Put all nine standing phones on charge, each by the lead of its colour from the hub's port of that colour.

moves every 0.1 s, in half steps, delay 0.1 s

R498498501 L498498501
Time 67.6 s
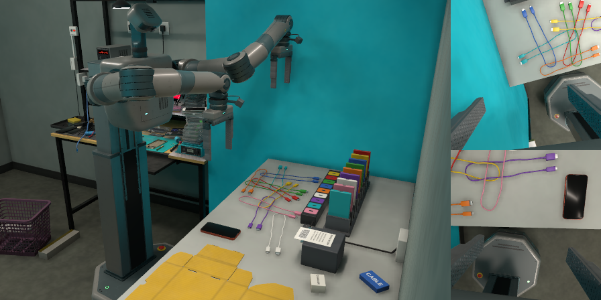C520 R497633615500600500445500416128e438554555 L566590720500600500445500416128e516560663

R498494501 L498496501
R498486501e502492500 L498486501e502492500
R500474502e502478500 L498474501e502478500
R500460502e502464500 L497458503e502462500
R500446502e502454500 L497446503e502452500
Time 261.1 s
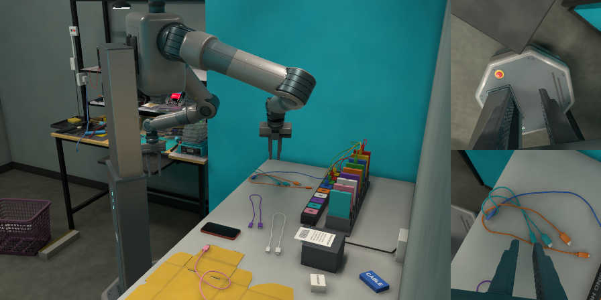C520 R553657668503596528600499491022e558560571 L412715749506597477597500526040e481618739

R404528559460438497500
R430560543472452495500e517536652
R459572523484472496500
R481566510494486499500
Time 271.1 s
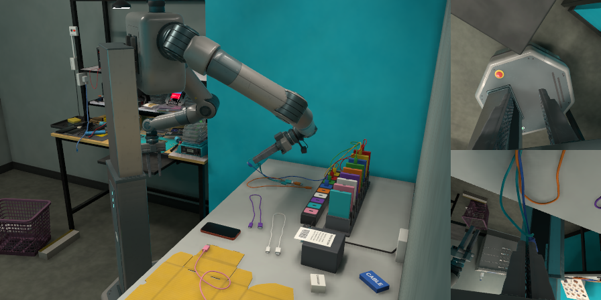C520 R535663675418557507492500400003e558585603 L411715749506597477597500526040e481618739

R526412510508540537500
R528408513510540537500
R528416513511536533500e492498463
R524428512510530527500
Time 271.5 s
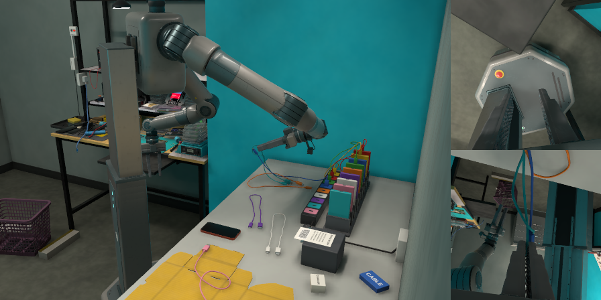C520 R540648677412538528469500405003e557585595 L411715749506597477597500526040e481618739

R515454508508518518500
R505476503
hold
R498496501
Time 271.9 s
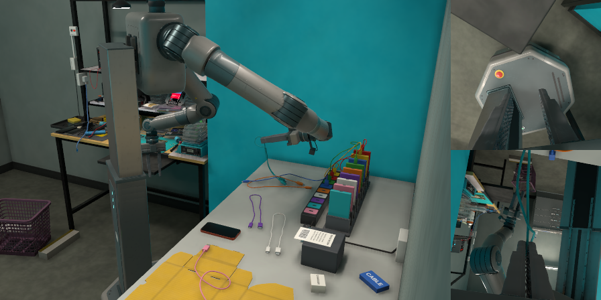C520 R542641678412528539460500409003e556584591 L411715749506597477597500526040e481618739

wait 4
R496498501
hold
hold
R496498501
hold
hold
hold
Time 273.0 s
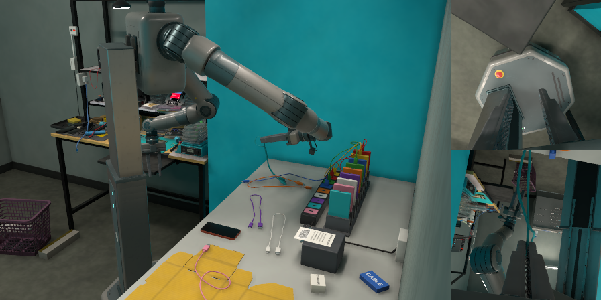C520 R542641678412527539460500409003e556585591 L411715749506597477597500526040e481618739

R494500499495484486500
R490500498490468473500
R490500498487450458500
R491500496489440450500 L498500501
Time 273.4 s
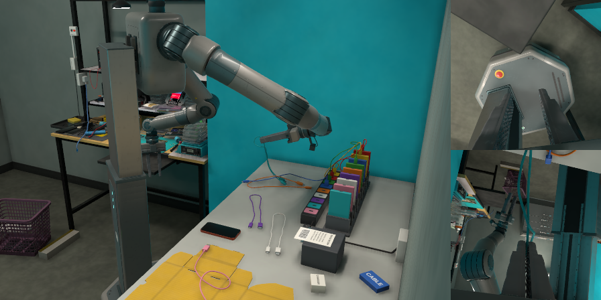C520 R541641678411536528470501405003e557583593 L411715749506597478597500526040e481618739

R493500496492436447500
R497500495497434446500
R500498498503434445500e533442561
R502498499507434444500
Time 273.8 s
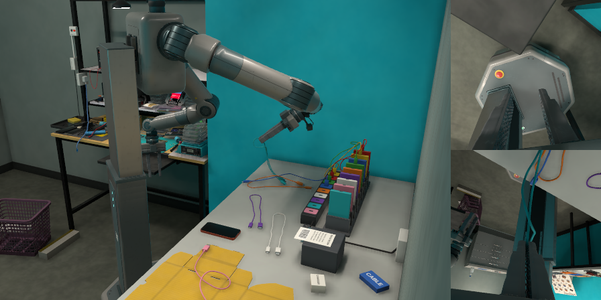C520 R541642677422563495507501400003e564574603 L411715749506597477597500526040e481618739

R503496503513434446500
R503496505519434447500
R504494509524434450500
R504494511530434454500
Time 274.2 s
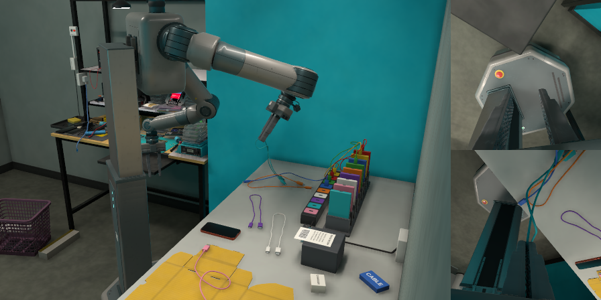C520 R541642678453585476544500410003e568565611 L411715749506597477597500526040e481618739

R505492515533434456500
R502492517536436461500e507470489
R502490519537444468500e503478480
R500490516533452475500
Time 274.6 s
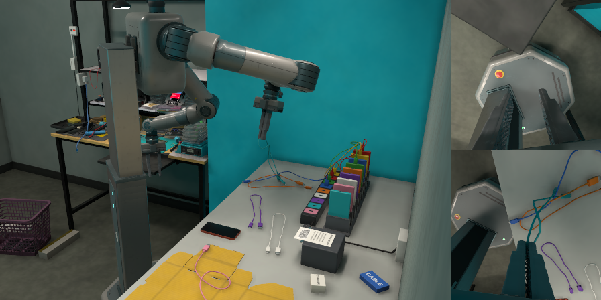C520 R542641680484597482575500434003e569560611 L411715749506597477597500526040e481618739

R497492512522468485500
hold
hold
hold
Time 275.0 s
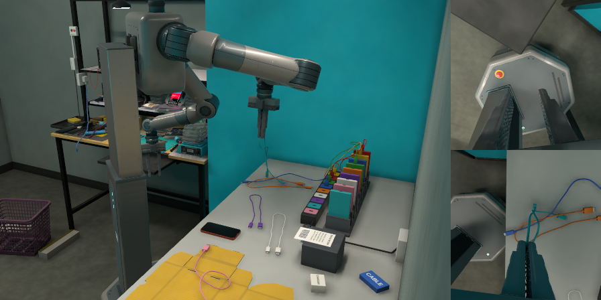C520 R542640682495600493586500448003e569558608 L411715749506597477597500526040e481618739

hold
hold
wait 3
R500500498
hold
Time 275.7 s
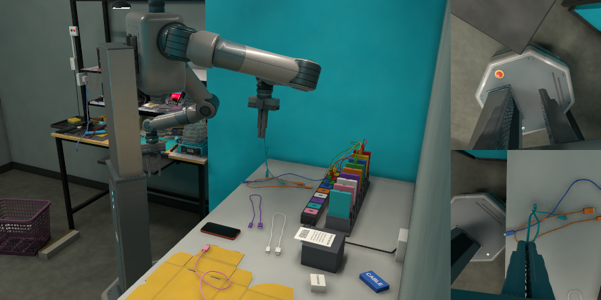C520 R542640682495600493586500448003e569558607 L411715749506597477597500526040e481618739

hold
hold
hold
R518500512500504500500
R541502526500510500500
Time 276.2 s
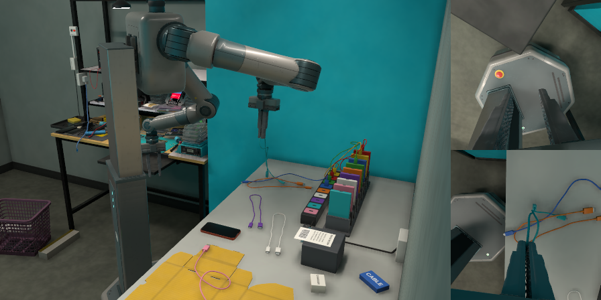C520 R543640682495600493586500448003e569558607 L411715749506597477597500526040e481618739

R561506537500514500500
R572508544500518498500
R577512547500520498500
R577514547500522498500
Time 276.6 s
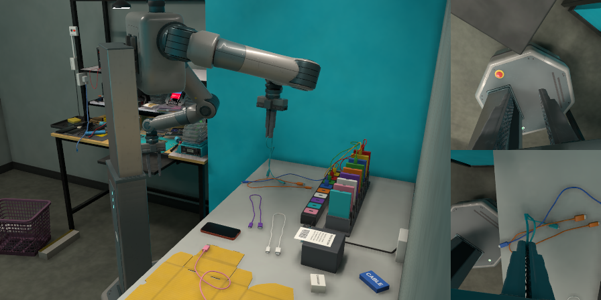C520 R553641688494600493581500441003e570558610 L411715749506597477597500526040e481618739

R575522547500526498500
R571530546500530498500e498514545
R563544546500536498500e495522548
R551556545500540498500e491530547
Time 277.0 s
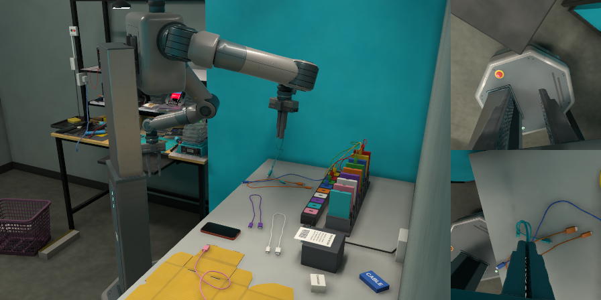C520 R566646697493600493571500429003e569560617 L411715749506597477597500526040e481618739

R526566545500544500500
R499570545498546501500
R471570542497544503500
R452568538497542503500
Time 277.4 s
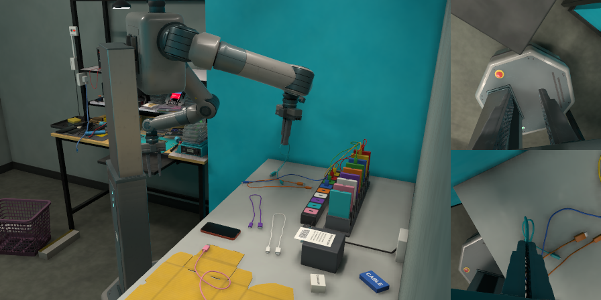C520 R570657704490599494550500414003e567566626 L411715749506597477597500526040e481618739

R442566536499540504500
R438566535499538506500
R439568531499538506500
R440570529499536504500e471550528
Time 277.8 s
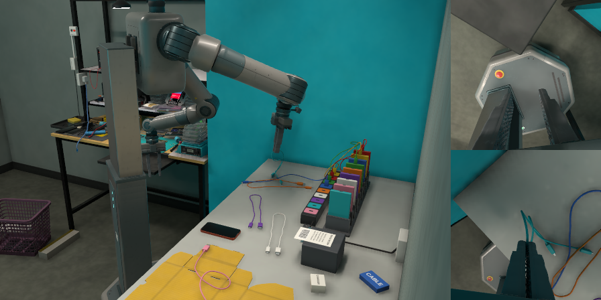C520 R561669711486599495529500404003e563575632 L411715749506597477597500526040e481618739

R440572527501536504500e470550524
R444572526501534502500
R454570520501532502500
R465562516500526500500
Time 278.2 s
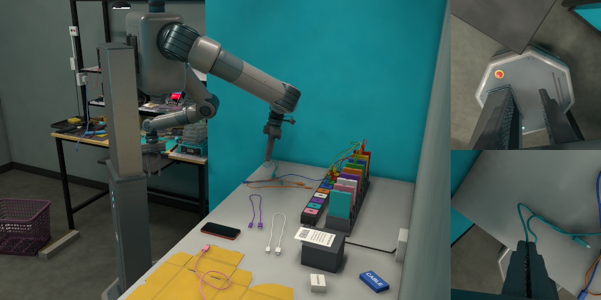C520 R552681715483599499508500400003e558584636 L411715749506597477597500526040e481618739

R480542507500518500500
hold
hold
hold
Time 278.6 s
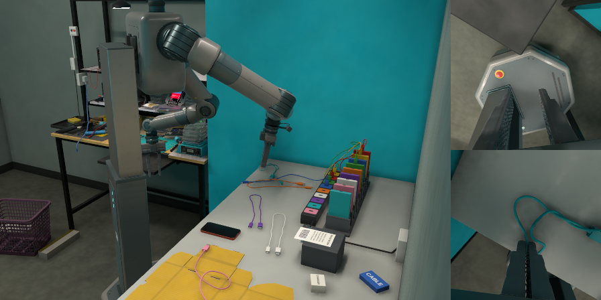C520 R548688717483599500498500400003e554590638 L411715749506597477597500526040e481618739

hold
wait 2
R502478490500494500500
R507456481500488500500
R511432470500480500500
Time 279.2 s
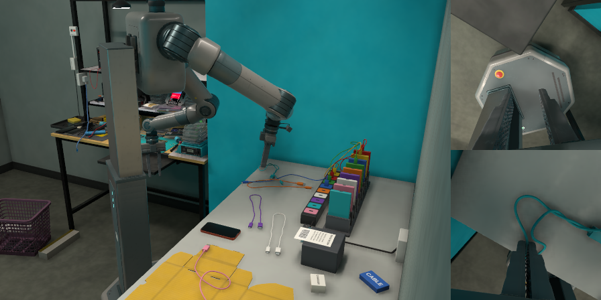C520 R549688717483599500499500400003e554590638 L411715749506597477597500526040e481618739

R513420462500474500500e535450465
R515414456500470500500e538444462
R516414450500466498500e536442459
R515414448500464498500
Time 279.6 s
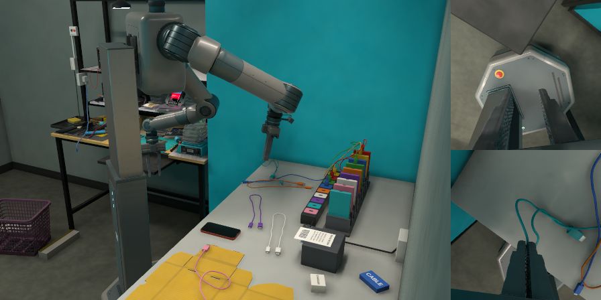C520 R551675711484599498512500401003e560582631 L411715749506597477597500526040e481618739

R513416444499462496500
R512418441499460494500
R512420441501458494500
R512420441501458494500
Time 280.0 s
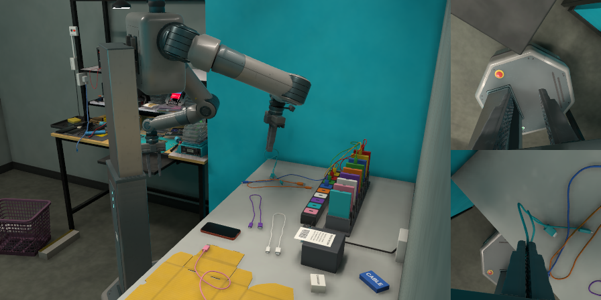C520 R554661702487599496534500406003e565573623 L411715749506597477597500526040e481618739

R512418443503458495500
R511418445503456495500e517438446
R509416447503456495500e515434446
R508414448504456493500
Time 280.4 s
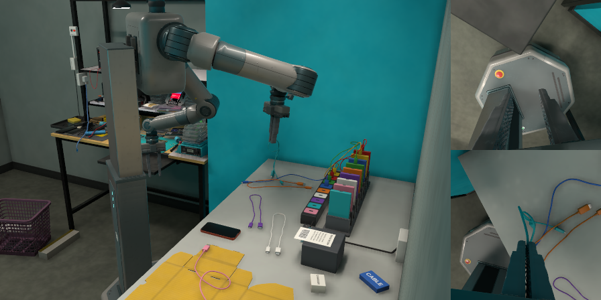C520 R556648693492600495556501417003e568563613 L411715749506597477597500526040e481618739

R507412452506456493500
R507410461506456493500
R508408467505458495500
R509406478505460495500
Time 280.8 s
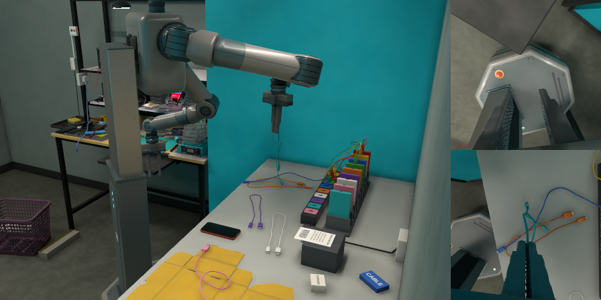C520 R558633685497600497576500435003e570553603 L411715749506597477597500526040e481618739

R515404487505464497500
R520404501502468499500
R522406509500472500500
R521418515500478500500e506450510
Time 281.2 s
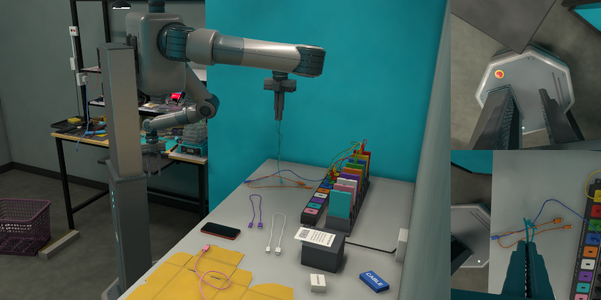C520 R561617682500600500588500453003e570543598 L411715749506597477597500526040e481618739

R517434514500482500500e505456514
R510458509
R503478503
hold
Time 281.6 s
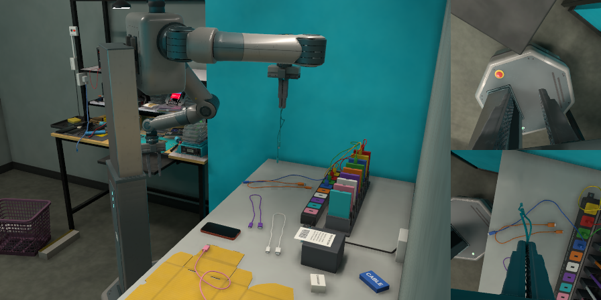C520 R564606684500600500593500463003e571536599 L411715749506597477597500526040e481618739

hold
hold
hold
hold
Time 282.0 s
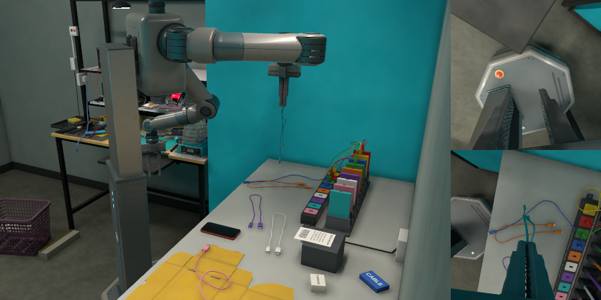C520 R564605684500600500593500464003e571535599 L411715749506597477597500526040e482619739

hold
hold
hold
hold
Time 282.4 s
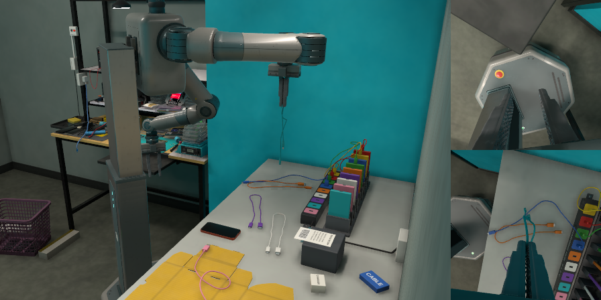C520 R564605684500600500593500464003e571535599 L411715749506597477597500526040e482619739

hold
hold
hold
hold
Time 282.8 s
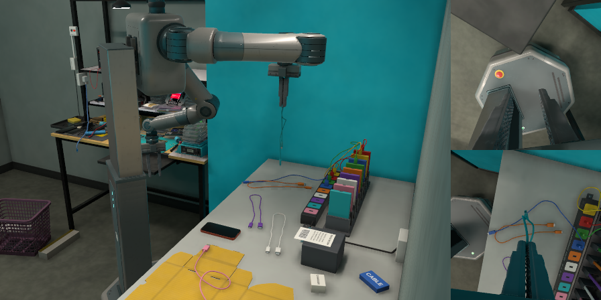C520 R564605684500600500593500464003e571535599 L411715749506597477597500526040e481619739

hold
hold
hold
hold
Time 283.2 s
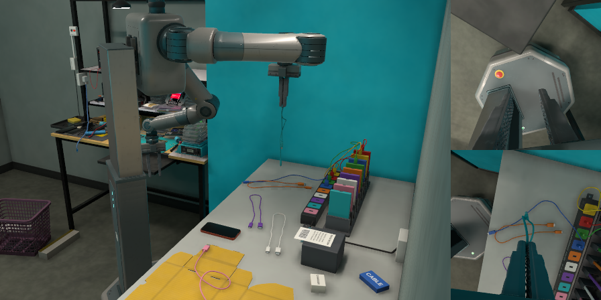C520 R564605684500600500593500464003e571535599 L411715749506597477597500526040e481619739

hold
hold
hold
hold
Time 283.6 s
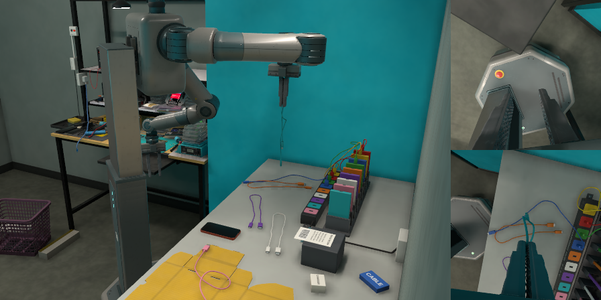C520 R564605684500600500593500464003e571535599 L411715749506597477597500526040e481619739

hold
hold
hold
R521500507
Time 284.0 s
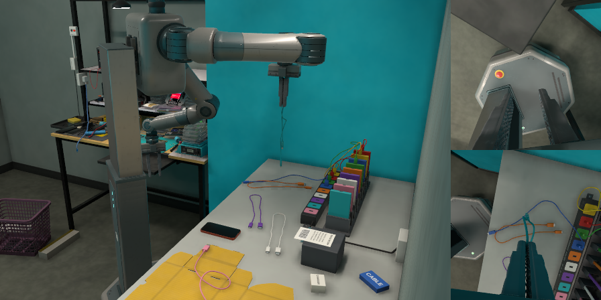C520 R564605684500600500593500464003e571535599 L411715749506597477597500526040e481619739

R544504515
R567508520
R579512523
R585518524
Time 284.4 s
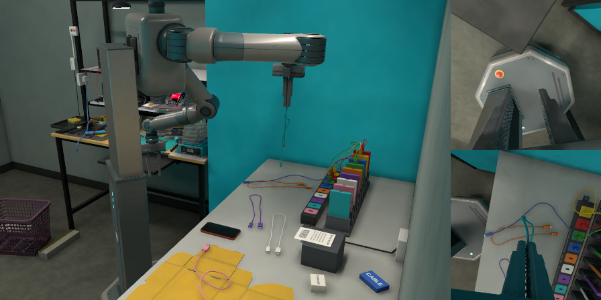C520 R570606686499600500593501464003e572536601 L411715749506597477597500526040e481619739

R586526520500502498500
R580538517500504498500
R575550514500506498500
R565562511501508496500e501526529
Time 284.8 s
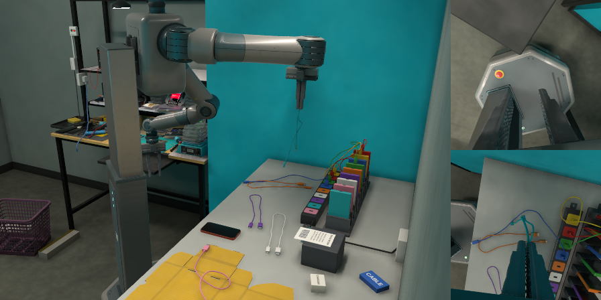C520 R585610689499600500593501463003e572538606 L411715749506597477597500526040e482619739

R551572510501508496500
R523578514501510496500
R496582518500510498500
R468578521500510498500
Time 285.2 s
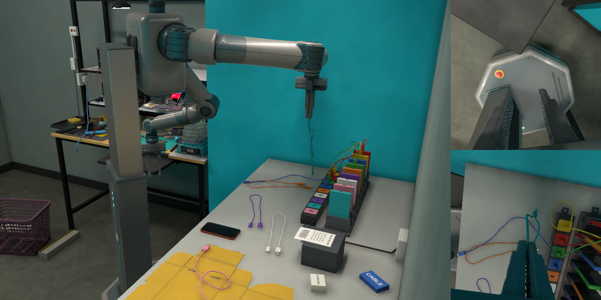C520 R595622692500600500591500459003e572544610 L411715749506597477597500526040e481618739

R449572525500512500500
R437566524500514500500
R432564525500514500500
R430564524500516502500
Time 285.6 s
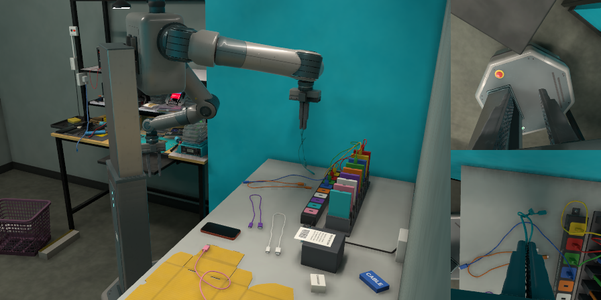C520 R588635695500600500588500452003e571552614 L411715749506597477597500526040e481618739

R430564524498516501500
R433566523495518503500e489542536
R433566523495520505500e488542542
R435568522495522505500e486544542
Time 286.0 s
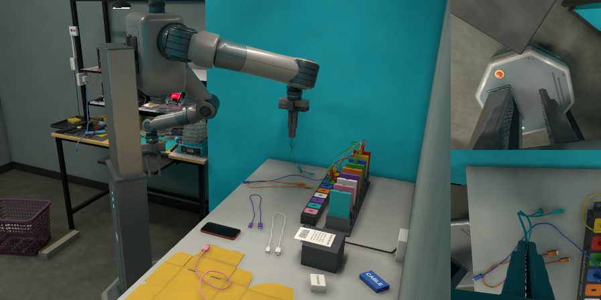C520 R577646700499600498583500444003e570559618 L411715749506597477597500526040e481618739

R435568523495524503500
R436568526495524503500
R436566528497526503500
R438568528497526503500
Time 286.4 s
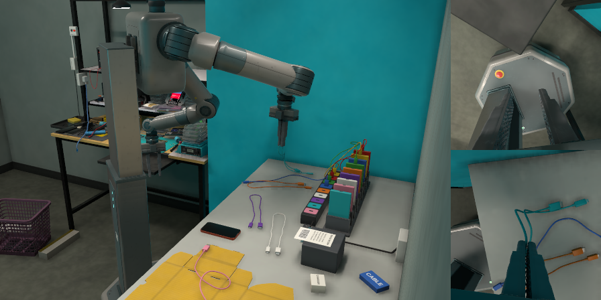C520 R566658704496600495575500433003e567567625 L411715749506597477597500526040e481618739

R438568526497528503500
R440570527497528503500
R443572525497528503500
R444574526497528503500e468552540
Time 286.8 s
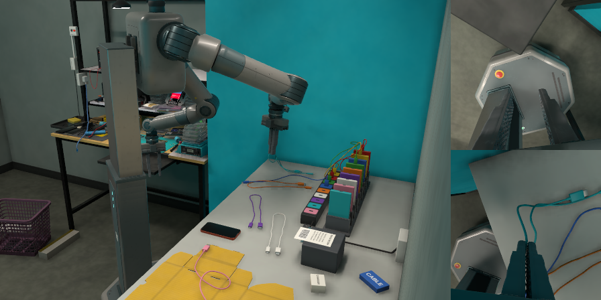C520 R556670708493600494563500422003e563577631 L411715749506597477597500526040e481618739

R447576522497528505500
R454570522497526505500
R461558517499522504500
R475536510500514502500
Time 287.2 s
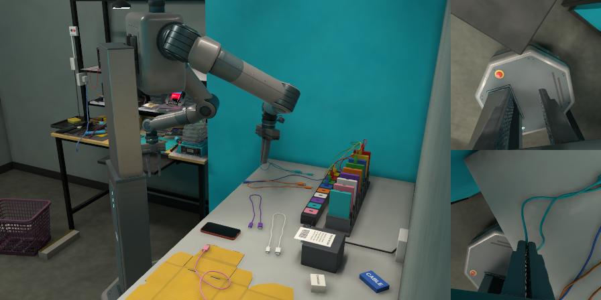C520 R547683713489599493549500413003e557586638 L411715749506597477597500526040e481618739

R486516505
R496504501
hold
hold
